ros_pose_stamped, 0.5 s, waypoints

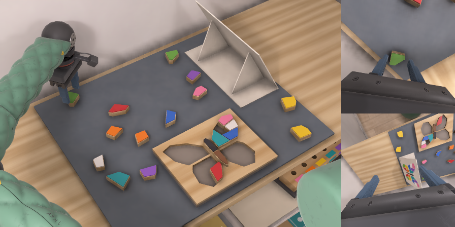R 666 -391 430, 0 0 -100, 0 100 0, 110. L 962 188 51, 0 0 -100, -69 72 0, 53. Camera -71 392 1092, 59 -31 -75, -46 -89 0
right_pose: {position: {x: 0.6657, y: -0.3912, z: 0.4304}, orientation: {x: 0.000, y: -1.000, z: -0.001, w: 0.001}}
right_gripper: {position: 0.1100}
left_pose: {position: {x: 0.9624, y: 0.1879, z: 0.0512}, orientation: {x: 0.372, y: -0.928, z: 0.001, w: 0.001}}
left_gripper: {position: 0.0534}

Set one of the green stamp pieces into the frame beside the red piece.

right_pose: {position: {x: 0.6657, y: -0.3909, z: 0.4305}, orientation: {x: 0.000, y: -1.000, z: 0.000, w: 0.000}}
left_pose: {position: {x: 0.9627, y: 0.1877, z: 0.0298}, orientation: {x: 0.372, y: -0.928, z: 0.000, w: 0.001}}
left_gripper: {position: 0.0404}
